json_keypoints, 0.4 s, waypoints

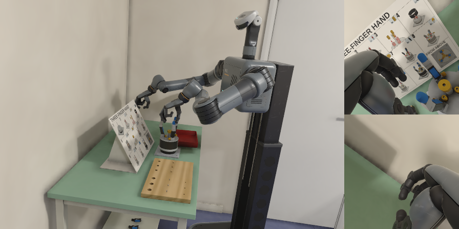R 527 -479 169, -1 0 -100, 94 -33 -1, 7, tips 17 30 107, 25 63 109, 6 44 75, -13 40 67. L 403 -86 220, -1 1 -100, -95 31 1, 47, tips 17 -15 124, 26 -79 125, 6 -79 125, -13 -40 66. Base. Camera 692 1313 679, -20 -94 -29, -98 18 8
{"right": {"points": [528.7, -479.1, 289.0, 514.6, -474.3, 169.2, 540.0, -483.3, 168.9], "thumb": [17.0, 29.8, 107.3], "index": [25.4, 62.9, 108.6], "middle": [5.6, 43.5, 74.6], "ring": [-13.1, 40.4, 66.6]}, "left": {"points": [403.7, -86.5, 340.2, 370.9, -75.3, 220.5, 435.1, -96.2, 219.9], "thumb": [16.5, -14.9, 123.9], "index": [26.4, -78.9, 125.3], "middle": [5.6, -78.9, 124.8], "ring": [-13.1, -40.3, 66.4]}, "base": [0.0, 0.0, 0.000]}

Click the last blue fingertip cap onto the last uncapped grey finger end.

{"right": {"points": [528.5, -479.1, 289.2, 514.8, -474.5, 169.3, 539.5, -483.2, 169.0], "thumb": [16.9, 29.9, 107.3], "index": [24.7, 62.2, 109.5], "middle": [5.6, 43.5, 74.7], "ring": [-13.1, 40.4, 66.7]}, "left": {"points": [404.9, -87.0, 292.3, 372.2, -75.7, 172.5, 436.5, -96.7, 172.1], "thumb": [16.5, -14.7, 123.9], "index": [26.4, -79.0, 125.3], "middle": [5.6, -79.0, 124.7], "ring": [-13.3, -40.2, 65.5]}}
